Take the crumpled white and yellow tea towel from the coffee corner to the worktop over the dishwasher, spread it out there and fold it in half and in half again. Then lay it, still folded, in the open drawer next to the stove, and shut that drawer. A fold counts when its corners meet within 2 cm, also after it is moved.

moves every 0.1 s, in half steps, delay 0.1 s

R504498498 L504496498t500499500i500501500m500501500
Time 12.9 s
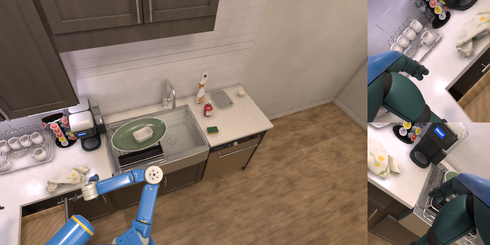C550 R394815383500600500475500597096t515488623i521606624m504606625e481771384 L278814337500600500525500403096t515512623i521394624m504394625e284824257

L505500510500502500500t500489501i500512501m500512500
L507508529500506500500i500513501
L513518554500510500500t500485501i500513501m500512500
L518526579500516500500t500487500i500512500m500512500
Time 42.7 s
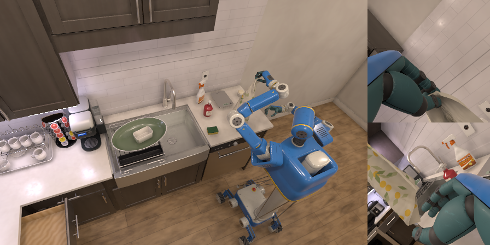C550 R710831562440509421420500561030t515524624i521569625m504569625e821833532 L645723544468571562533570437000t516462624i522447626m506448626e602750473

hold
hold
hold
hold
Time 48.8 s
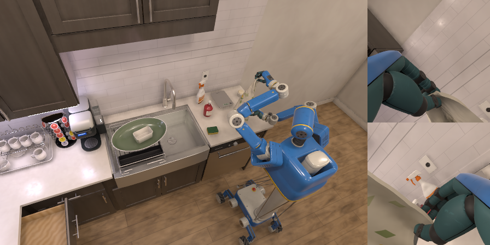C550 R659827561402509483483500599016t515531624i521562625m504562625e788808563 L645723544468571562533570437000t516462624i522447626m506448626e602750473

Rt500504500i500495500m500495500
Rt500504500i500494500m500495500
Rt500504500i500494500m500495500
Rt500504500i500494500m500495500
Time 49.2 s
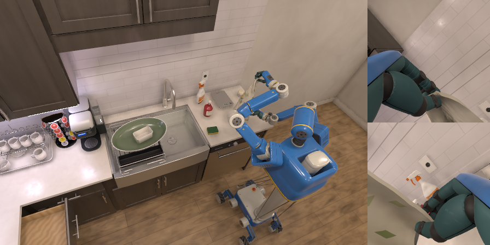C550 R659827561402509483483500599007t516534624i521556626m504556625e788808563 L645723544468571562533570437000t516462624i522447626m506448626e602750473

Rt500504500i500494499m500495500
Rt500505500i500494498m500495500
Rt500506500m500495500
Rt500504499i499496499m500499499
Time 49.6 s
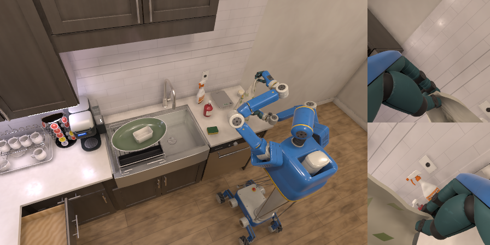C550 R659827561402509483483500599000t515536625i522552626m504550626e788808563 L645723544468571562533570437000t516462624i522447626m506448626e602750473

Rt502519493i498486495m500494497
Rt504533484i497476489m501489493
Rt505541478i496471484m501486492
hold
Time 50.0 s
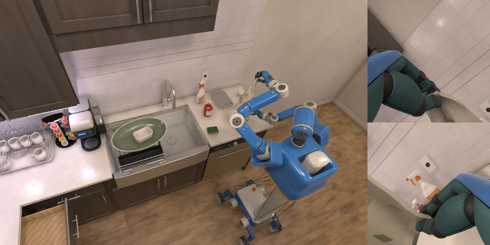C550 R659827561402509483483500599000t515537625i521550625m504548625e788808563 L645723544468571562533570437000t516462624i522447626m506448626e602750473

hold
Ri496473485
hold
hold
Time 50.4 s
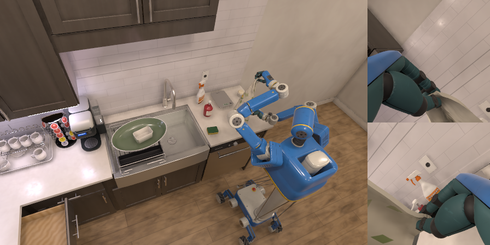C550 R659827561402509483483500599000t515538625i522550625m505548625e788808563 L645723544468571562533570437000t516462624i522447626m506448626e602750473

hold
hold
hold
hold
R511494502502494501500 L499498497
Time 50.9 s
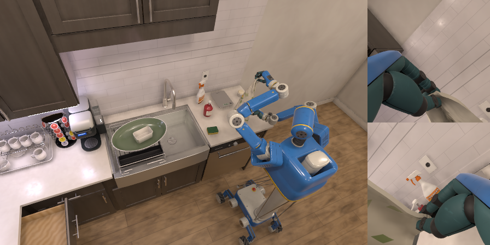C550 R659827561402509483483500599000t515538625i522550625m505548625e788808563 L645723544468571562533570437000t516462624i522447626m506448626e602750473

R521492504502486501500 L499500497
R535490509500476500500 L501504498498500499500
R544488510499470502500 L501504498497502498500
R547486512499466502500 L500506500
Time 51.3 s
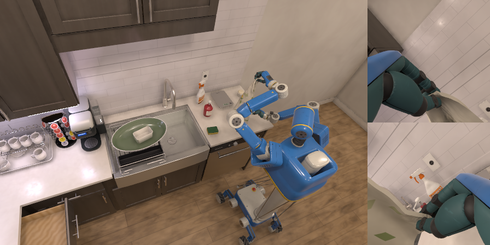C550 R663827562404509475474500597000t515538625i522550625m505548625e794807560 L644724544468571562533570437000t516462624i522447626m506448626e602750473

R546486511500464500500 L500506500498502499500
R546488511501464498500 L497508501
R547490512502466497500 L496508499497500498500
R551486514505466496500 L496510499495502497500
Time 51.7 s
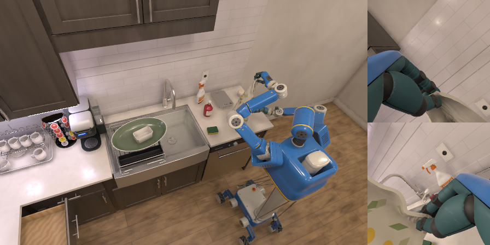C550 R672824564413509452452500588000t515538625i522550625m505548625e806812553 L644726545469573562533569435000t516462624i522447626m506448626e601751473

R553478513507466493500 L496512499493502496500
R554470512511468490500 L492516497494504494500
R553464511515472488500 L491520496493504493500
R549464508519476486500 L486524496493504493500
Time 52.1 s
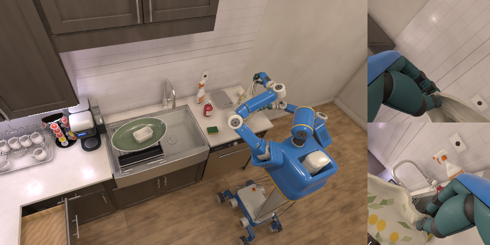C550 R683821567426515435434499575000t515538625i522550625m505547625e811823547 L644729545473576559534565432000t516462624i522448626m506448626e599753473

R549460508523478484500 L486524496491504492500
R549460508524478482500 L488524497492506490500
R548460510522480481500 L491524496492506490500
R548460510523482479500e503448507 L488528497492506490500
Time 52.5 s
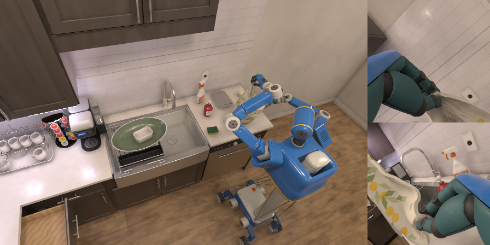C550 R694815569440533427423497563000t515538625i522549625m505547625e813816547 L641734545479581555535559427000t516462624i522448626m506448626e596756471

R549460508525484480500e505444503 L485532497490506489500
R549460508524488478500 L486538496489506488500
R549462508523496477500 L487544494486504488500
R545464508523506477500 L489550495484504487500
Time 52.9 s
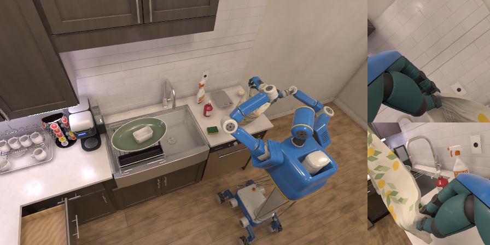C550 R705808572454552429416499554000t515538625i522549625m505547625e814806548 L639742545487585551536551422000t516462624i522448626m506448626e593761469

R543468507521514478500 L491556496484504487500
R537472505519518479500 L492558495484504487500e482526483
R531474504519520479500 L492556495484504487500
R528474504518522480500 L492556495485504486500
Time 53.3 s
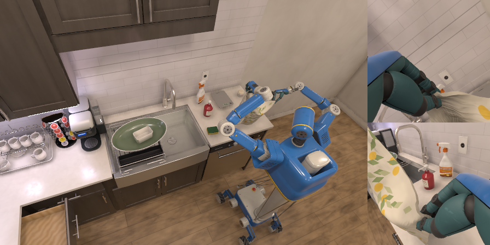C550 R714803574458569441421504561000t515538625i522549625m505547625e818795543 L638753545496591541537540416000t516463625i522448626m506448626e589766467

R528476504518524480500 L492556495485504486500
R528476504518524480500 L492556495484502487500
R528476504518524480500 L492556495484502487500t505461479
R528476504517524482500 L492556495484504487500
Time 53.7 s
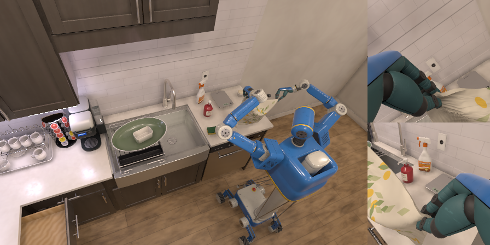C550 R720799576460581457433506574000t515538625i522549625m505548625e822786537 L636766544506595532538527412000t516463625i522448626m506448626e586772464

R530476505517524482500 L493558496484504487500
R528476504518524480500 L493556496486504488500
R528476504518524480500 L491556496486502488500
R527478503517522482500 L491556496486502488500
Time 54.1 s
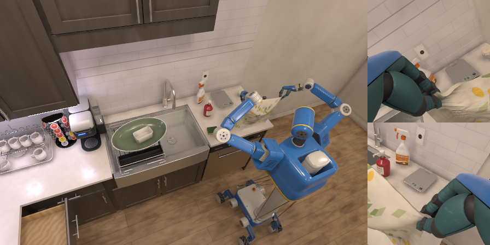C550 R726795579465590473447505584000t515538625i522549625m505548625e824780532 L635778543515597521538514409000t516463625i522448626m506448626e584777461

R527478503515522481500 L493554496486504488500
R522482503513518484500 L495542497488504490500
R515486503509514489500 L495530497490502493500e497508493
R509492501 L498514496
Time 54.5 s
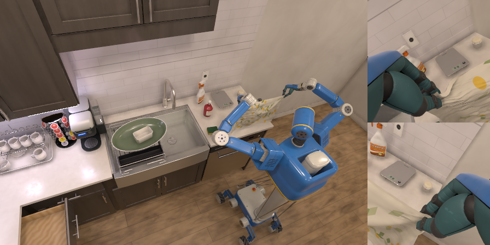C550 R731792580474596488460501592000t515538625i522549625m505548625e824778531 L634789542523597512537502407000t516463625i522449626m506448626e582782459

hold
L502498497
hold
hold
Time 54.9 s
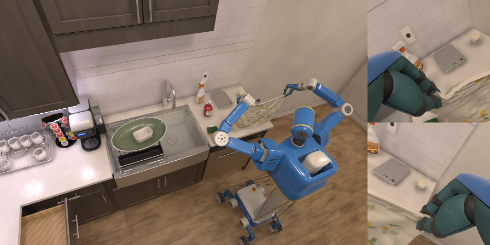C550 R732791581476597490463500593000t515538625i522549625m505548625e824777531 L634791542524597509537500407000t515463625i522449626m506448626e582782458

hold
hold
hold
hold
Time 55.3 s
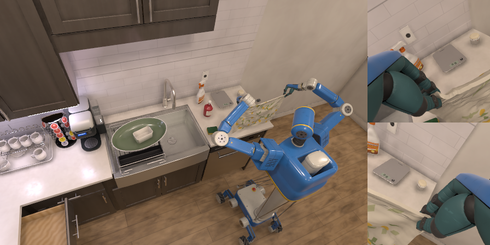C550 R732791581476597490463500593000t515538625i522549625m505548625e824777531 L634791542524597509537500407000t515463625i522449626m506448626e582782458

hold
hold
hold
hold
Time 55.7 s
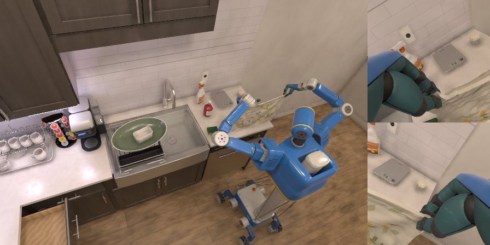C550 R732791581476596490463500593000t515538625i522549625m505548625e824777531 L634791542524597509536500407000t515463625i522449626m506448626e582782458

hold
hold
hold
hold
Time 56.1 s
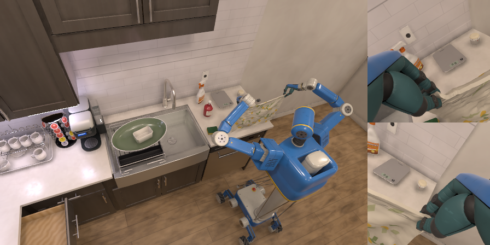C550 R732791581476596490463500593000t515538625i522549625m505548625e824777531 L634791542524597509536500407000t515463625i522449626m506448626e582782458

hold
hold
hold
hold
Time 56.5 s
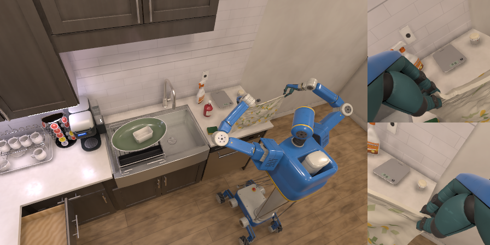C550 R732791581476596490463500593000t515538625i522549625m505548625e824777531 L634791542524597509536500407000t515463625i522449626m506448626e582782458

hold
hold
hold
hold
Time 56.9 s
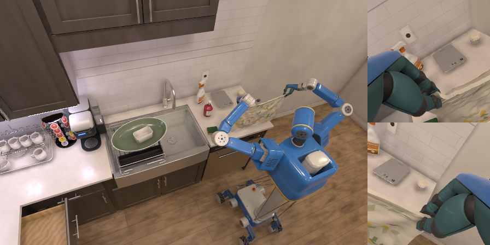C550 R732791581476596490463500593000t515538625i522549625m505548625e824777531 L634791542524597509536500407000t515463625i522449626m506448626e582782458

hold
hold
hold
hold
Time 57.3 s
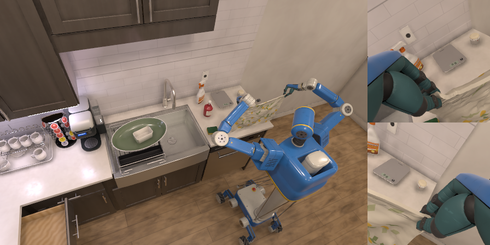C550 R732791581476596490463500593000t515538625i522550625m505548625e824777531 L634791542524597509536500407000t515463625i522449626m506448626e582782458

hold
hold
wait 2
R505518484 L504516486
R509540472 L509540472
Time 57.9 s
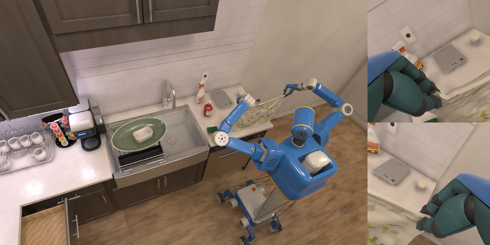C550 R732791581476596490463500593000t515538625i522550625m505548625e824777531 L634791542524597509536500407000t515463625i522449626m506448626e582782458

R515564459 L515564459
R517578452 L516578451
R515592455501500498500 L515592455
R510600466 L510600466499500502500
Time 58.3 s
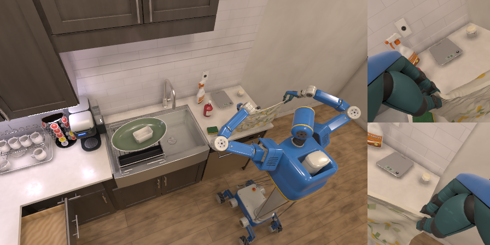C550 R735805573476597490463500593000t515538625i522550625m505548625e829773518 L637805535524597510537500407000t515463625i522449626m506448626e580785449

R505604482501500496500 L507606483
R502606497501500496500 L502606497498500503500
R496606509501500496500 L497606508497500505500
R493604517503500495500 L495604518497500505500
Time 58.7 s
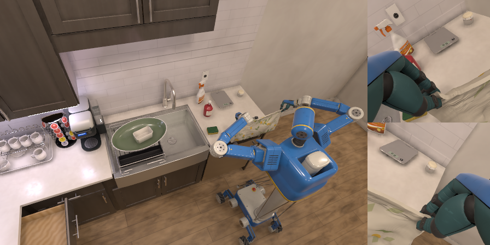C550 R736827570478597491463500593000t515538625i522550625m505548625e830770513 L638827532522597509537500407000t515463625i522449626m506448626e579790443

R487598530503500495500 L489598531498500506500e498552532
R483592541504500493500 L484592542497500508500
R478584555504500491500e477588583 L478584555496500509500
R473578566504500491500e466588581 L476578566496500509500
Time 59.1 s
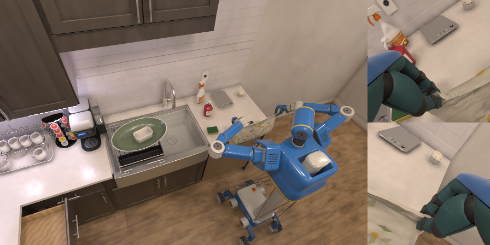C550 R733847577483598493463500593000t515538625i522550625m505548625e829782526 L635847539518598506536500407000t515463625i522449626m506448626e579801449

R468568575505500492500e459580574 L472568575498500511500
R467562576505502492500e453580567 L470562578498500511500
R466552581505502492500 L468554582498500511500
R466546585505500492500 L466546585499500509500
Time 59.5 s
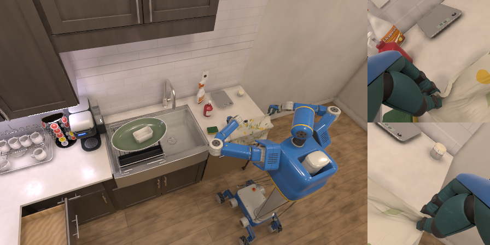C550 R727862593489599495463500593000t515538625i522550625m505548625e821799541 L629861554511599504536499407000t516463625i522449626m506448626e581812461

R464540588504500493500 L465540590499500509500
R463534593504500493500 L465534594498500511500
R462528595504500493500 L464528596498500511500
R461522596503500495500 L462522597498500511500
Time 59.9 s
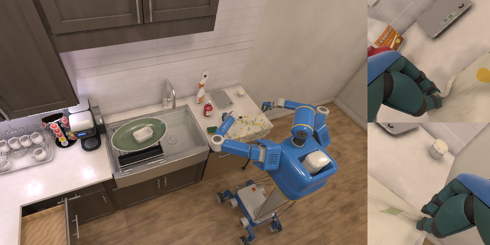C550 R720870612494600497463500593000t515538625i522550625m505548625e809811551 L622870573505600501536500407000t516463625i522449626m506448626e586819474

R461518596503500495500e420522541 L461516596499500509500
R462516595503500495500 L464516596499500509500e548500577
R462514595503500495500 L462516595499498509500
R462514590503502495500 L464512591499498509500
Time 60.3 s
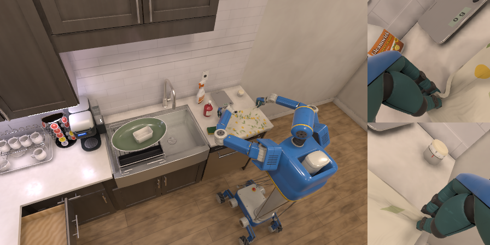C550 R712875632498600498463501593000t515538625i522550625m505548625e792816560 L614875593498600499536499407000t516463625i522449626m506448626e595821489

R471512574505502496500 L471510574497500508500
R479506553 L479506553498500506500
R492500526503500499500 L488500526
L496494507
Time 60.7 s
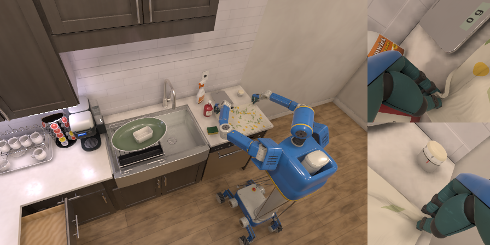C550 R706878646500600499463501593000t515538625i522550625m505548625e776819564 L608878607494600496537499407000t516463625i522449626m506448626e606820502

hold
R501496496
hold
hold
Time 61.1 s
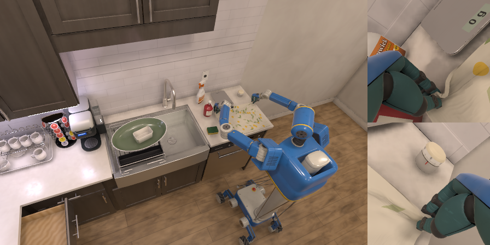C550 R706878646500600500463500593000t515538625i522550625m505548625e775819565 L608878608494600497537500407000t516463625i522449626m506448626e607820503

hold
hold
Rt505534482i497477488m500491494 Lt504465483i497523488m499511493
Rt502514493i499498498m499505498 Lt501485493i499503498m498498497
Rt501489499i500518501m499516500 Lt500510499i500485500m498488498
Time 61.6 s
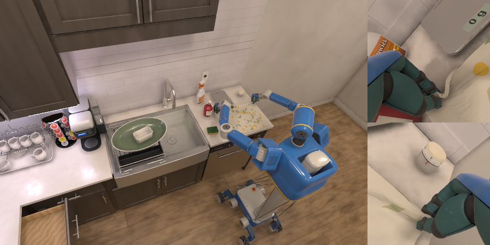C550 R706878646500600500463500593000t515539624i521550626m505548625e775819565 L608878608494600497537500407000t515463625i521448626m505448626e607820503

Rt501480500i500519500m499521501 Lt500519500i500479500m499482500
Rt501476501i499523499m500519501 Lt500522500i499478499m500481500
R499496497t500485501i499514499m500514501 Lt500514501i499486499m500486501
Rt500495500i500506499 Lt500504500i500495499m500494500
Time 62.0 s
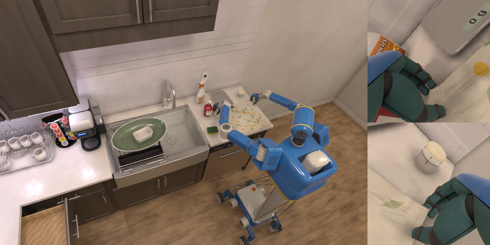C550 R706878646500600500463500593035t516521624i521571625m504569625e775819565 L608878608494600497537500407037t515480624i521427626m504429625e607820503

Ri500501500
Rm500501500 Li500501500
hold
Rt499501500
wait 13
L500496500
hold
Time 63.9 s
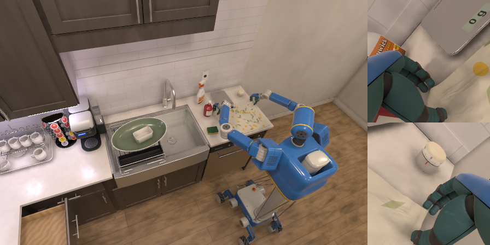C550 R706878646500600500463500593041t515519624i521575625m504574626e775819565 L608878608494600497537500407041t515481624i521425625m504425625e607820503

hold
hold
R499474502 L500476500
R497454505 L499454504
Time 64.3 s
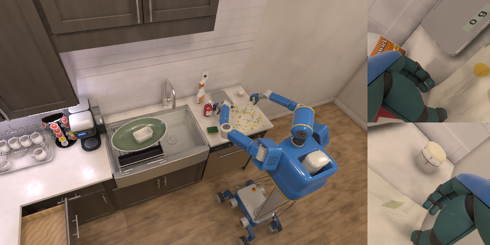C550 R706878646500600500463500593041t515519624i521575625m504574626e775819565 L608877608494600497537500407041t515481624i521425625m504425625e607820503

R496442507 L498442506
R497448505 L498448506
R499466502 L498466503
R500484500
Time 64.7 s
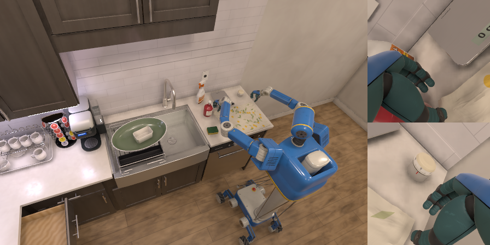C550 R706868648500600500463500593041t515519624i521575625m504574626e774815566 L608868610494600497537500407041t515481624i521425625m504425625e607816505

hold
hold
hold
R490510501 L501510506502500497500
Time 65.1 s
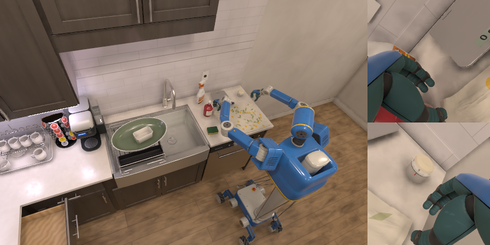C550 R706867648500600500463500593041t515519624i521575625m504574626e774814566 L608867610494600497537500407041t515481624i521425625m504425625e608815505

R481524507 L501524513504500493500
R476536511 L500536519504500491500
R479538510 L500540519503500492500
R485538505 L500538512503500495500
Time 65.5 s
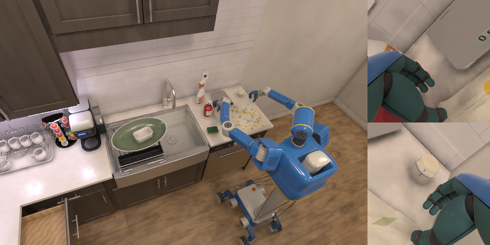C550 R702873650500600499463500593041t515519624i521575625m504574626e769817566 L608873613498600499537500407041t515481624i521425625m504425625e610818507

R494534501 L501532503
R498528499 L501528498
R499522497 L502522497
R499512494 L501514496
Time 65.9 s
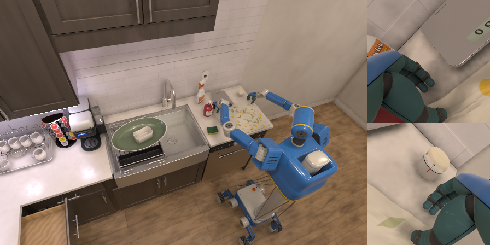C550 R701880651500600500463500593041t515519624i521575625m504574626e764820566 L608880615500600500537500407041t515481624i521425625m504425625e614821508

R502504497
hold
Rt501499501
hold
R499502497t500504500i500495500m500495500 Lt500496500i500504500m500505500
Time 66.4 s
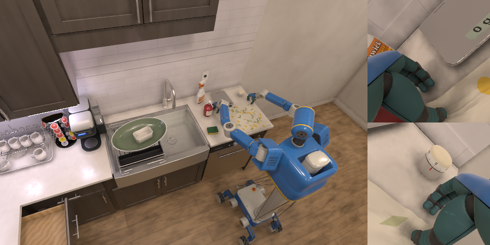C550 R701881651500600500463500593040t515520624i521575625m504574625e764821565 L608881615500600500537500407040t515481624i521425625m504425625e615822509

R502504494t500505500 L502504494
R503506492t500505500m500495500 L503504492i500504500m500505500
R503506492t501505500i500495500m500494500e504496501 L501504491t500496500i500504500m500505500
R503506492t500504500m500495500 L501504491t500497500i500504500m500505500
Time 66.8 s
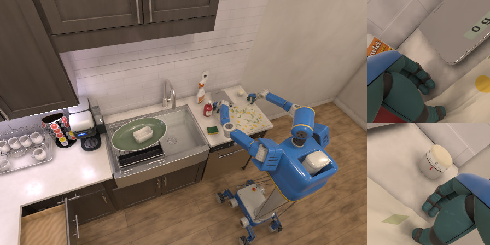C550 R701881650500600500463500593031t515524624i521570625m504569626e764821565 L608881614500600500537500407032t515477624i521430625m504430625e614822508

R503506492t500504500i500496500m500494500 L501504491t500497500i500504500m500505500
R503506492t500504500i500495500m500494500 L503504492t500498500i500504500m500505500e493496496
R503504492t501504500m500494500 L501504491t500498500i500504500m500505500
R503504492t501504500i500495500m500494500 L501504491t500499501i500504500m500505500
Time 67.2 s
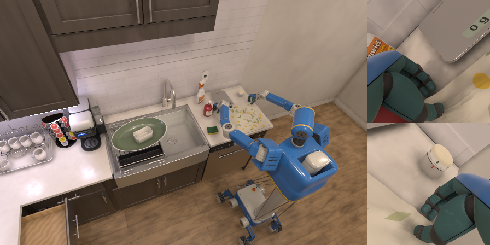C550 R701881649500600500463500593020t514529624i521565625m504562626e766820565 L609881613500600500537500407021t515472624i521434625m504437625e612822507

R503504492t501503500i500495500m500494499 L501504491t500499501i500504500m500505500
R504504491t500503500i500495500m500494499 L503504492t500499501i500504500m500505500
R504504491t500503500i500495500m500495500 L502504489t500498501i500504500m500505500
R503504492t500502501i500495500m500496500 Lt500498501i500504500m500505500
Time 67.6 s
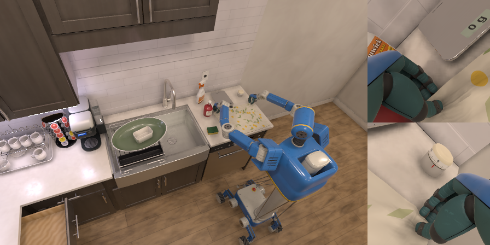C550 R702881647500600500463500593008t515534624i521559625m504555625e768820565 L609881612500600501537501407012t515468624i521439625m504443625e611822506

R502504494t500502501i500495500m500495500 L501504491t500498501i500504500m500505500
Rt501502501i500494500m500495500 Lt499497500i500504500m500505500
Rt501503501i500494500m500495500 Lt499497500i500505500m500505500
Rt501504500i500494499m500495499 Lt499497500i500505500m500506500
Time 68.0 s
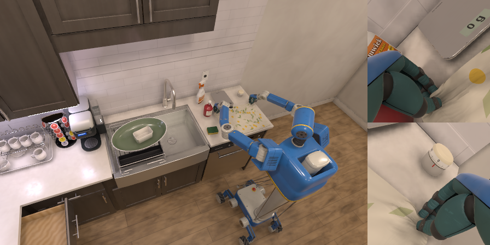C550 R702881647500600500463500593000t515537624i521554626m504551626e769820565 L610881611500600501537501407002t516463624i521444625m504448626e610822505

Rt500506500i500493498 Lt500496500i500505500
Rt501508498i500493498m500495498 Lt500495500i500506499
Rt502523491i498483493m501490495 Lt500499500i500507499
Rt505536481i497474487m502485491 Lt500497499i500504499
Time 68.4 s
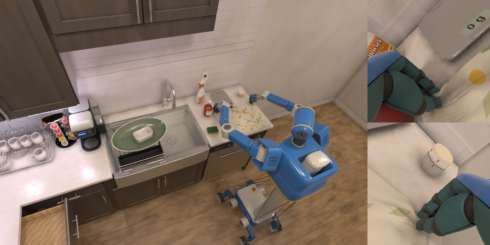C550 R702881647500600500463500593000t515538625i522552626m503550627e769820565 L610881611500600501537501407000t516463625i521447626m504450627e610822505

Rt505540478i496472485m502484491 Lt501482494i499513495m501509495
Lt503468486i498521490m501513492
Ri496472485 Lt505459478i497527485m502516490
hold
hold
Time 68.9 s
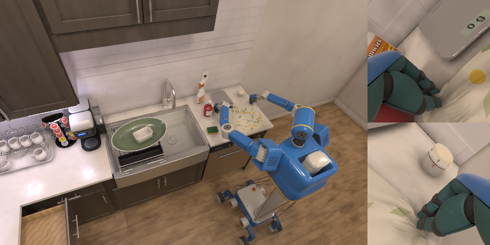C550 R702881647500600500463500593000t515539625i522551626m504549626e769820565 L610881610500600501537501407000t516462625i521448626m506450627e610822505

hold
hold
R502494494 L502494494
R506482487 L503482488
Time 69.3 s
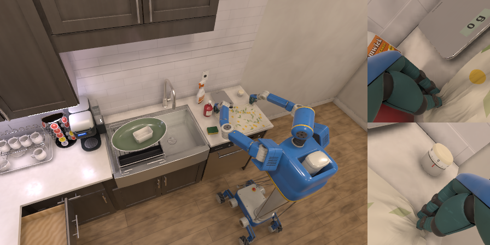C550 R702881647500600500463500593000t515539625i522551626m504549626e769820565 L610881610500600500537501407000t516462625i521448626m504452626e610822505

R509466482 L505468482
R511454479 L505454477
R509454479 L506454476
R508464484 L503466481
